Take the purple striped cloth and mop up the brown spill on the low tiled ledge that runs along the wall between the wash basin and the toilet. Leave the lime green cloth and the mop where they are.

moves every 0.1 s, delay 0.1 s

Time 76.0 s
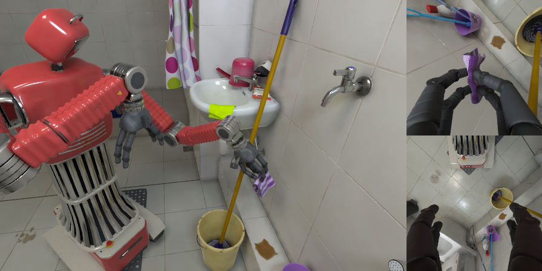C532 R446604399499600501558500582126t518426647i518574647m482574647r482426647e394571341 L551649420555582485439552560003t517502645i518483646m482492647r482511646e462634477

R499519500e507527497 L500519501e503526499
R499520501e507528497 L500521500e503527499
R499520501e507527497 L499521500e503526499
R499520500e507526497 L499519500e503526499
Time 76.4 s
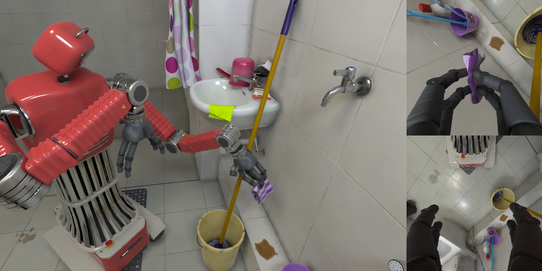C532 R446614399499600501558500581126t518426647i518574647m482574647r482426647e398585339 L551660420555582485439551560003t517502645i518483646m482492647r482511646e464649477

R499519500e507525497 L500518500e503525499
R499519501e508525497 L499518500e503525499
R500519501e508525497 L499519500e503526499
R499520501e508527497 L499519501e503527499
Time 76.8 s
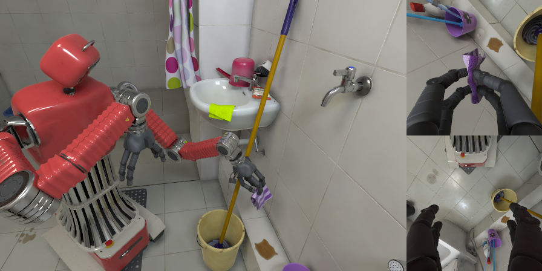C532 R446622398499600501558500581126t518426647i518574647m482574647r482426647e400593338 L551666420555582485439552560003t517502645i518483646m482492647r482511646e465656476

R499520500e508527497 L500520501e503527499
R500518500e508525497 L500518500e504525499
R499519501e508526497 L499519500e503526499
R499520501e508526497 L499520500e503526499
